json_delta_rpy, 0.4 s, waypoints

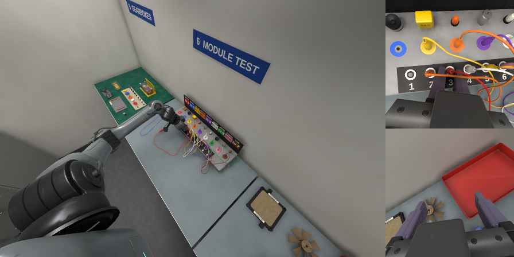R 453 -431 224, 68 -30 -67, -41 -91 0, 94. L 503 498 64, 46 -12 -88, -26 -97 0, 20. Base. Head 50 55. Camera 206 56 801, 37 44 -82, 77 -64 0

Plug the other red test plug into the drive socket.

{"right": {"position": {"x": 0.3, "y": 0.4, "z": -0.2}}, "left": {"position": {"x": -46.0, "y": 14.9, "z": 60.4}, "rotation": {"roll": 11.5, "pitch": -4.5, "yaw": -15.9}, "grip": 0.27}}
